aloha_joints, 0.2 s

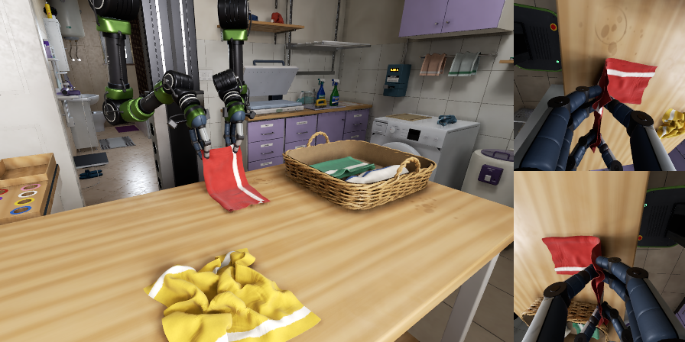R joints -27 -17 131 -14 -67 -152, 413 -70 1008, 16 14 -98, -99 -3 -16, 0, tips 0 -8 146, 12 4 148, -12 4 148. L joints -35 -13 129 -23 -71 -143, 412 36 1010, 16 -13 -98, 99 3 16, 0, tips 0 7 146, 12 -6 147, -12 -4 148. Torso joints 733. Base. Camera 1190 -361 1263, -79 49 -36, 53 85 0
[-0.611, -0.231, 2.255, -0.398, -1.248, -2.488, 0.00, 0.000, 0.007, 0.146, 0.012, -0.006, 0.147, -0.012, -0.004, 0.148, -0.472, -0.288, 2.295, -0.251, -1.170, -2.661, 0.00, 0.000, -0.008, 0.146, 0.012, 0.004, 0.148, -0.012, 0.004, 0.148, 0.733, 0.000, 0.000, 0.000]

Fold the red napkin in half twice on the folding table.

[-0.516, -0.100, 2.187, -0.269, -1.388, -2.598, 0.00, 0.000, -0.010, 0.137, 0.012, 0.007, 0.141, -0.012, 0.012, 0.140, -0.399, -0.136, 2.219, -0.142, -1.353, -2.745, 0.00, 0.000, 0.008, 0.138, 0.012, -0.010, 0.141, -0.012, -0.011, 0.140, 0.733, 0.000, 0.000, 0.000]
